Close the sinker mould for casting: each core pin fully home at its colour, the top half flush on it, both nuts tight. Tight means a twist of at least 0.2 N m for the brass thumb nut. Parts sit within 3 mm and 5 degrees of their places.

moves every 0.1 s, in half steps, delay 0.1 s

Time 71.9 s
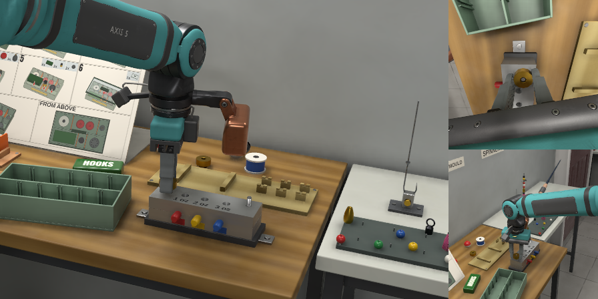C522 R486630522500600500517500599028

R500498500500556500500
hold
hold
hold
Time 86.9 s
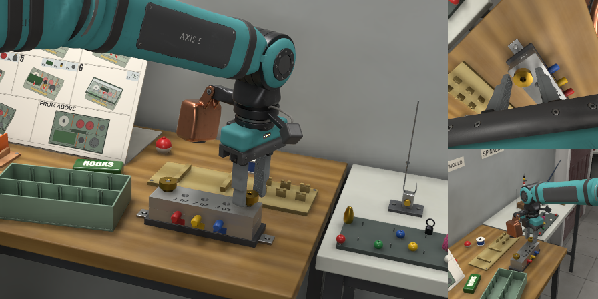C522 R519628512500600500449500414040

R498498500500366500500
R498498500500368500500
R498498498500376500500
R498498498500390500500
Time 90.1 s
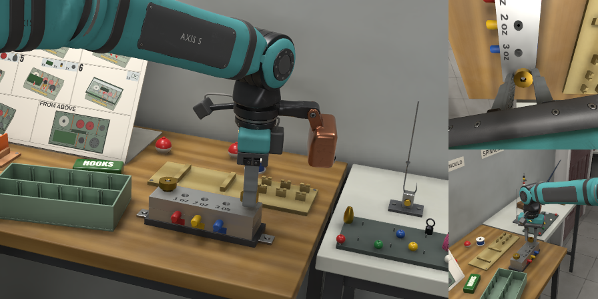C522 R519628512500600500527500596028

R498500500500654500500
R498500500500654500500
R498500500500654500500
R498500500500654500500
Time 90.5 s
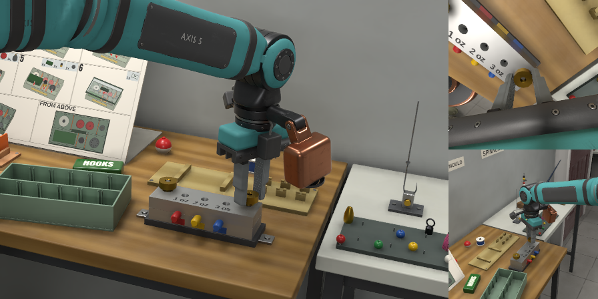C522 R519628512500600500584500555028

R498500500500654500500
R498500500500636500500
R498500500500614500500
R498500500500576500500
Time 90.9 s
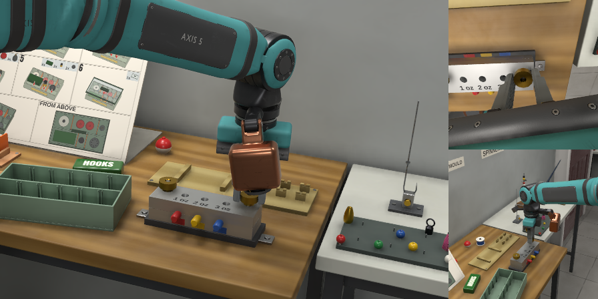C522 R519628512500600500596500473028

R498500500500544500500
hold
hold
hold
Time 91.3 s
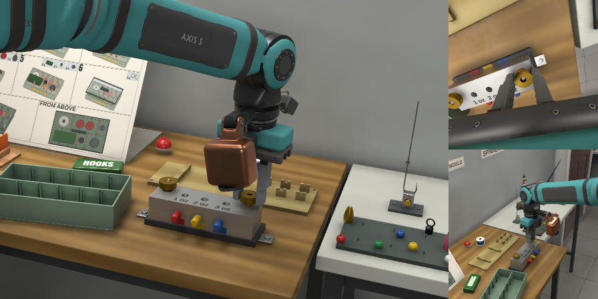C522 R519628512500600500589500455028

hold
R498500500500500500510
hold
hold
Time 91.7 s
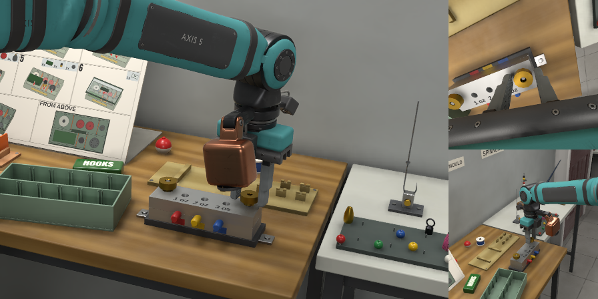C522 R519629512499600500589500454038

hold
R498496498500496498500
R500496498500470498500
R500496498500434500500
R500496498500396500500
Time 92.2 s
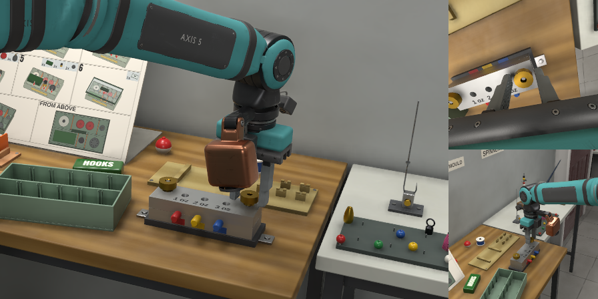C522 R519629512500600500594500466038

R498496500500370500500
R498496500500356500500
R498496500500350500500
R498498498500348500500
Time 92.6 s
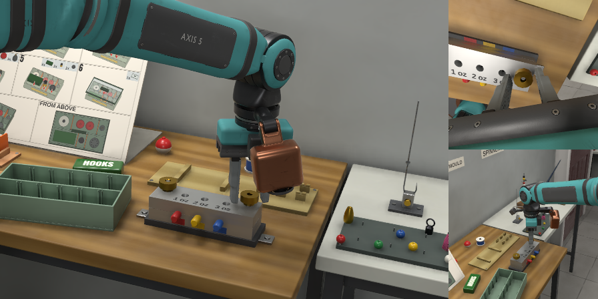C522 R519628512500600500596500526038

R498498498500346500500
R498498498500346500500
R498498498502346500500
R498498500502346500500
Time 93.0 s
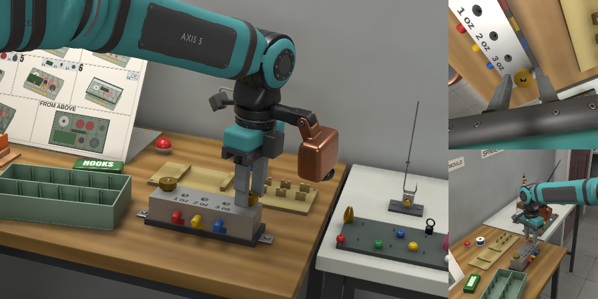C522 R519628512500600499537501593038

R498498500502346500500
R498498500502346498500
R500498498500348498500
R500496498500348500500
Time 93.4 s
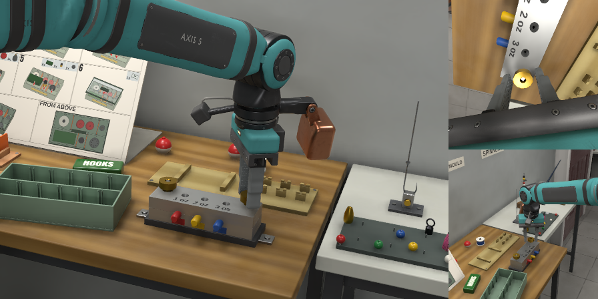C522 R519629512500600500457500590038

R500496498500348500500
R498498500500346500500
R498498500502346500500
R498498498500346500500
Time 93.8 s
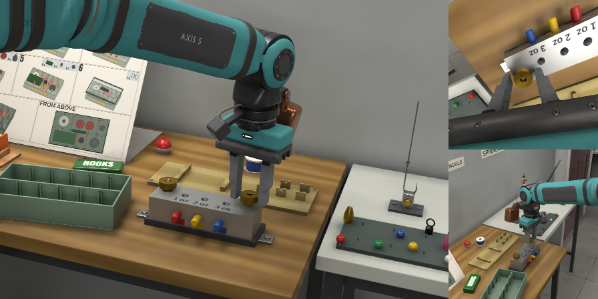C522 R519628512500600500408500540038

R498498498500346500500
R500498498500346500500
R498498500500346500500
R500498500500346502500
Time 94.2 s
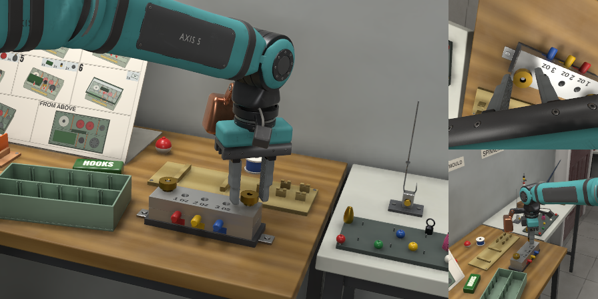C522 R519628512500600500408500460038

R498498500500348500500
R500498498500356500500
R498498498500370500500
R498496498500398500500
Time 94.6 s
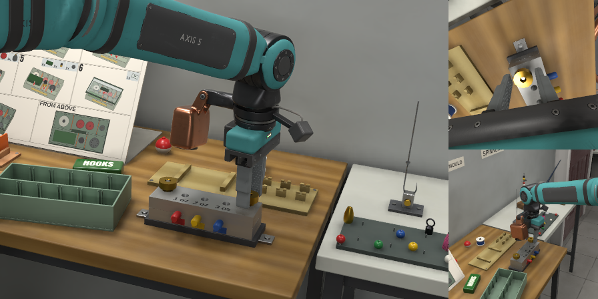C522 R519629512500600501473500404038

R498498500498428500487
R500498500498458500500
hold
R498498498500492500500
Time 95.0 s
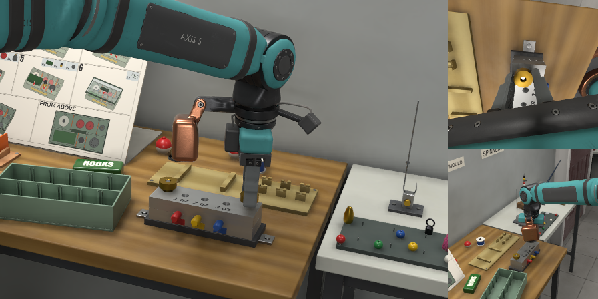C522 R519628512500600500504500400029

R498498498500500500500
R498498498500530500496
R498498498500568500500
R498498498500606500500
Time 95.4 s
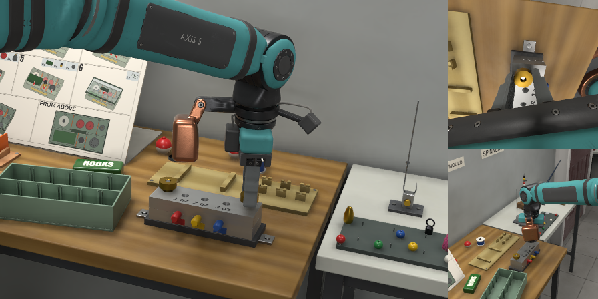C522 R519628512500600500499500400029

R498498498500630500500
R498498498500644500500
R498498498500650500500
R498498498500652500500
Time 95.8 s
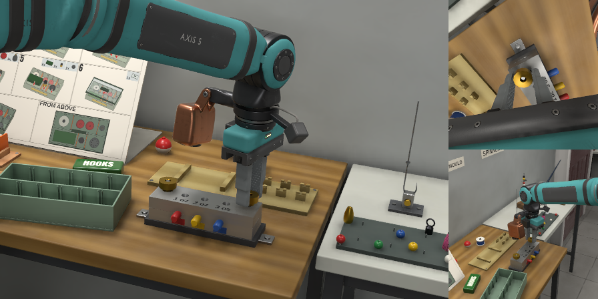C522 R519628512500600500429500429029

R498498498500652500500
R498498498500652500500
R498498498500652500500
R498498498500652500500
